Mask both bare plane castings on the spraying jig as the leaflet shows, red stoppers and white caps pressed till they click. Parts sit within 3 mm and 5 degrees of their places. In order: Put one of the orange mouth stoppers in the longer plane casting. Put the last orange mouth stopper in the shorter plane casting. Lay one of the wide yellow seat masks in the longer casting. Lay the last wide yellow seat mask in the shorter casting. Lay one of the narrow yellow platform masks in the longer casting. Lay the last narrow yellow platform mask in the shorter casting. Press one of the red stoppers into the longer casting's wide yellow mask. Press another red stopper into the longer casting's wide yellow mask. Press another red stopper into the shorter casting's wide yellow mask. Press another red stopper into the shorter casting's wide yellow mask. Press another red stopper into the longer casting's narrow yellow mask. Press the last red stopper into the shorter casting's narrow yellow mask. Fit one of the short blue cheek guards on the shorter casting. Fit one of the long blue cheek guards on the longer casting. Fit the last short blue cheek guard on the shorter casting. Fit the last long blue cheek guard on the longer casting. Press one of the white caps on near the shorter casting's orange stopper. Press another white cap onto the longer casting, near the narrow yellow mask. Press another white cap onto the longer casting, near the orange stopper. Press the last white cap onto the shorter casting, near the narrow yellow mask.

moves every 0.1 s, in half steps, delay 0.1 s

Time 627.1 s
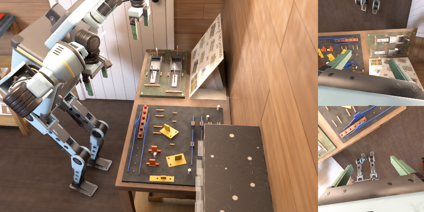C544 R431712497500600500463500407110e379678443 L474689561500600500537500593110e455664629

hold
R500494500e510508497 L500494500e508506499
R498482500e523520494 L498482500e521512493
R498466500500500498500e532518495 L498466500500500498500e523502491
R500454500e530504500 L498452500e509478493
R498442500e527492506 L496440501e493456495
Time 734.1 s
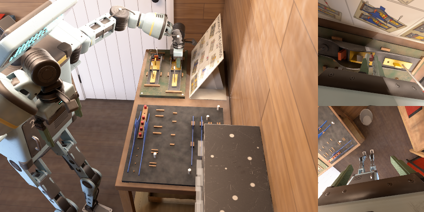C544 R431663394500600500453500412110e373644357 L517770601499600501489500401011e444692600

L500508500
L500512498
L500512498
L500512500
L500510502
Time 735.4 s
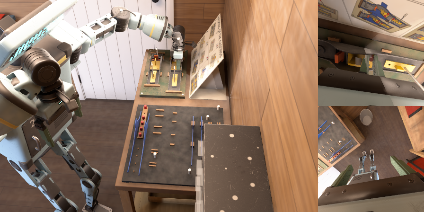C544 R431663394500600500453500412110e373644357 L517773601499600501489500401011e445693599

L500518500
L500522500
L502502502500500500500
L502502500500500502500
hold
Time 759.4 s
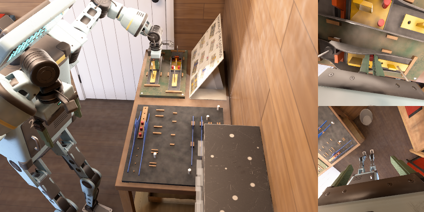C544 R431663394500600500453500412110e373643358 L487773604500600501490501400011e422679610

hold
hold
hold
hold
L500498500
L500496500
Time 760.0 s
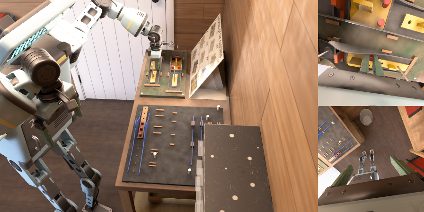C544 R431663394500600500453500412110e373643358 L487773604499600500490500401011e422679610

hold
hold
L500496500500500500510
L500498500500500500508
hold
hold
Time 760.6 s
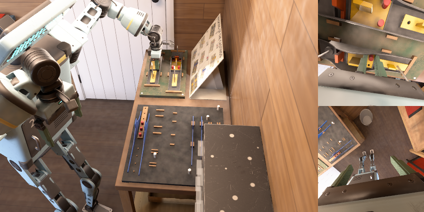C544 R431663394500600500453500412110e373643358 L487773604500600500490500401019e422678610

L500500500
L500494500
L500486500
L500476500
L500452498
L499430494
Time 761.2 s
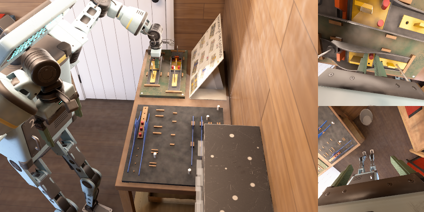C544 R431663394500600500453500412110e373643358 L487770604499600500490500401019e421678611

L498420488
L497420480e474488504
L495426468
L494434458
L492444447
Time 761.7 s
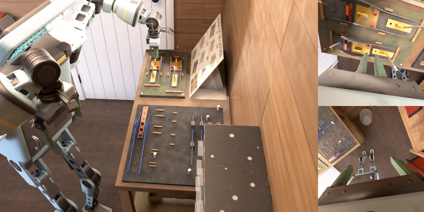C544 R431663394500600500453500412110e373644357 L487750599500600500490500401019e414673612

L491454437500502500507
L489468427
L486480421e510510500
L485492411e522514499
L485500403
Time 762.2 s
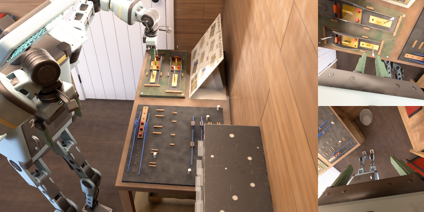C544 R431663394500600500453500412110e373643358 L484739582500600501489501401026e414672611

L485510397
L484516395
L484522395
L485526397
L484530395498502500500
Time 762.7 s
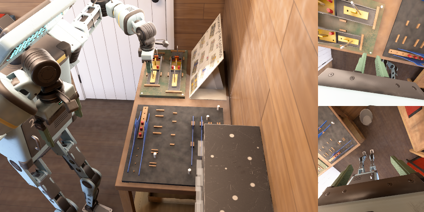C544 R431663394500600500453500412110e373643358 L479742554500600501489501401026e426677609

L485532397
L483532399
L483534397
L485538397
L485542401e572562430
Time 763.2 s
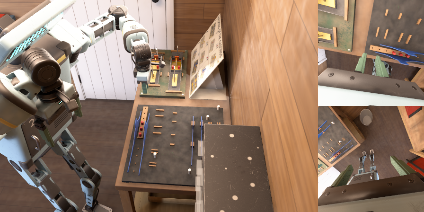C544 R431663394500600500453500412110e373643358 L475750527500600500488500401026e447692598

L486544407
L488546419
L489546439
L492544459
L495534479
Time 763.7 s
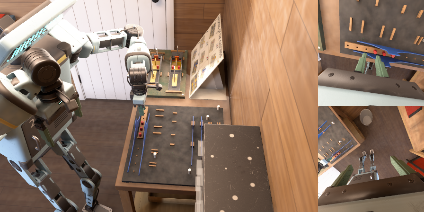C544 R431663394500600500453500412110e373643358 L471762504500600500488500401026e462707580

L499522490
hold
L500504500
hold
hold
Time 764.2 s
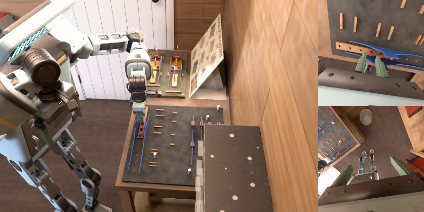C544 R431663394500600500453500412110e373643358 L470768501500600500488500401026e463711577

hold
L500510500
L502522500
L502532500
L502536500
L500530500
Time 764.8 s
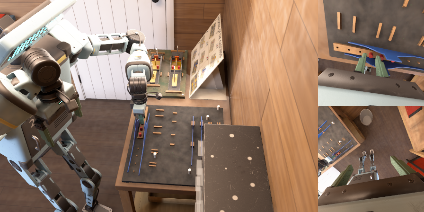C544 R431663394500600500453500412110e373643358 L471772501500600500488500401026e462712577

L500518500
L500510500
hold
hold
L500500500500500500474
